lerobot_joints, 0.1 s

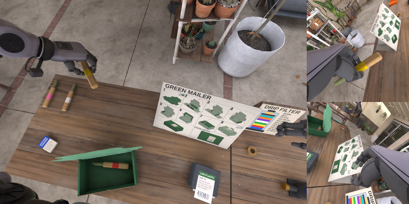R joints 2 74 91 -64 78 109, 407 -399 321, 2 14 -99, 35 93 14, 43, tips 15 18 124, 23 76 125, 5 76 125, -11 40 66, -27 38 59. L joints 11 74 109 -87 71 156, 425 350 355, 0 0 -100, -74 67 0, 21, tips 15 -29 124, 22 -66 126, 5 -66 125, -12 -42 56, -28 -40 51. Torso joints 684. Base. Camera 213 17 811, 34 11 -93, 31 -95 0
{"right_j1.pos": 2.4, "right_j2.pos": 73.6, "right_j3.pos": 91.5, "right_j4.pos": -63.6, "right_j5.pos": 78.0, "right_j6.pos": 109.2, "right_grip.pos": 45, "right_thumb_x.pos": 14.7, "right_thumb_y.pos": 17.5, "right_thumb_z.pos": 124.0, "right_index_x.pos": 23.1, "right_index_y.pos": 75.7, "right_index_z.pos": 125.0, "right_middle_x.pos": 5.0, "right_middle_y.pos": 76.0, "right_middle_z.pos": 125.1, "right_ring_x.pos": -11.3, "right_ring_y.pos": 40.1, "right_ring_z.pos": 66.1, "right_little_x.pos": -27.1, "right_little_y.pos": 37.8, "right_little_z.pos": 59.1, "left_j1.pos": 10.9, "left_j2.pos": 74.0, "left_j3.pos": 108.6, "left_j4.pos": -86.9, "left_j5.pos": 71.3, "left_j6.pos": 156.0, "left_grip.pos": 22, "left_thumb_x.pos": 14.9, "left_thumb_y.pos": -29.2, "left_thumb_z.pos": 124.2, "left_index_x.pos": 22.1, "left_index_y.pos": -65.6, "left_index_z.pos": 125.5, "left_middle_x.pos": 5.0, "left_middle_y.pos": -65.8, "left_middle_z.pos": 125.4, "left_ring_x.pos": -11.7, "left_ring_y.pos": -42.3, "left_ring_z.pos": 55.7, "left_little_x.pos": -27.6, "left_little_y.pos": -39.6, "left_little_z.pos": 51.2, "t1.pos": 683.7, "forward.pos": 0.0, "left.pos": 0.0, "turn_left.pos": 0.0}

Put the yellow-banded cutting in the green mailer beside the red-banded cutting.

{"right_j1.pos": 2.3, "right_j2.pos": 73.9, "right_j3.pos": 91.4, "right_j4.pos": -63.4, "right_j5.pos": 77.9, "right_j6.pos": 109.1, "right_grip.pos": 45, "right_thumb_x.pos": 14.8, "right_thumb_y.pos": 17.5, "right_thumb_z.pos": 124.0, "right_index_x.pos": 23.2, "right_index_y.pos": 74.9, "right_index_z.pos": 125.0, "right_middle_x.pos": 5.0, "right_middle_y.pos": 76.1, "right_middle_z.pos": 125.0, "right_ring_x.pos": -11.3, "right_ring_y.pos": 40.2, "right_ring_z.pos": 65.9, "right_little_x.pos": -27.3, "right_little_y.pos": 37.7, "right_little_z.pos": 59.2, "left_j1.pos": 10.8, "left_j2.pos": 74.0, "left_j3.pos": 108.7, "left_j4.pos": -87.0, "left_j5.pos": 71.3, "left_j6.pos": 156.1, "left_grip.pos": 7, "left_thumb_x.pos": 16.0, "left_thumb_y.pos": -40.9, "left_thumb_z.pos": 121.0, "left_index_x.pos": 21.6, "left_index_y.pos": -59.4, "left_index_z.pos": 124.1, "left_middle_x.pos": 5.0, "left_middle_y.pos": -60.2, "left_middle_z.pos": 123.5, "left_ring_x.pos": -11.5, "left_ring_y.pos": -41.9, "left_ring_z.pos": 56.3, "left_little_x.pos": -27.3, "left_little_y.pos": -39.3, "left_little_z.pos": 51.6, "t1.pos": 683.8, "forward.pos": -2.5, "left.pos": -25.6, "turn_left.pos": 3.9}
